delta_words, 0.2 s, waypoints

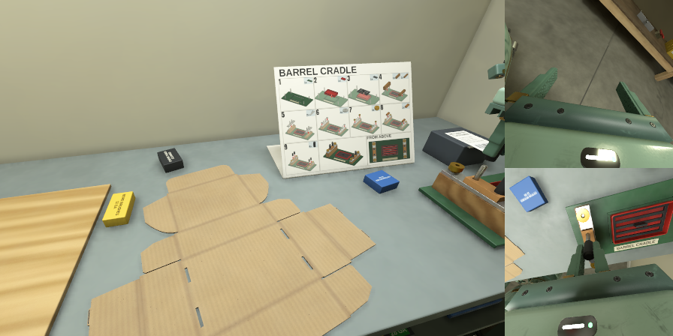R 497 231 406, 0 100 -1, 97 0 24, 17. L -285 855 -418, 29 51 -81, -82 -31 -48, 110. Base. Head -14 34. Camera 1238, 0 56 83, 100 0 0

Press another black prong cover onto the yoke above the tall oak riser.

R down 5 close 16 L right 0 B500500500
